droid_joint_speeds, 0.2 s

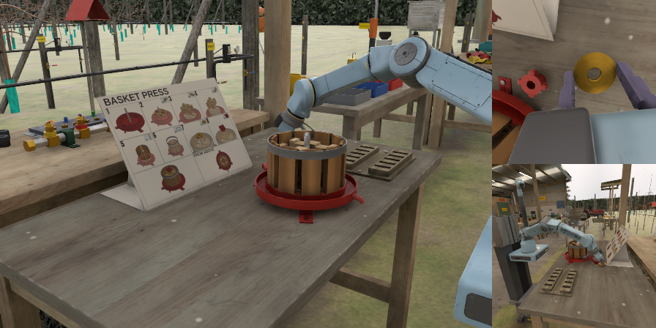R joints 32 68 31 54 -25 45 -48, 797 -202 865, 47 17 -86, 34 -94 0, 56. Torso joints 506. Base. Camera 93 908 1256, 56 -76 -32, -81 -59 -1

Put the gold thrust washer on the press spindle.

[-0.03, -0.28, -0.01, -0.11, -0.02, 0.42, -0.08, 0.35, 0.000, 0.000, 0.000, 0.00]
